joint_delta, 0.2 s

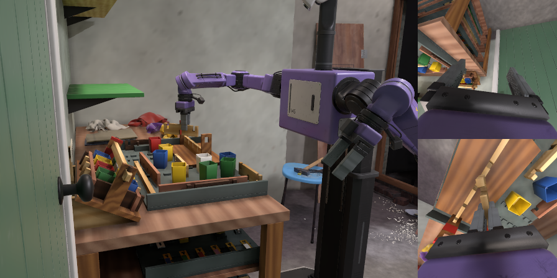R joints 103 81 78 105 -53 -110 104, 463 -420 152, 1 0 -100, 70 72 0, 11. L joints 145 138 67 134 -52 -120 20, 340 446 210, 52 -24 -82, 42 91 0, 94. Torso joints 731. Base. Camera 920 1124 470, -34 -91 -23, -94 35 1

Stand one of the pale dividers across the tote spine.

R505521500557502494430495 B500500500
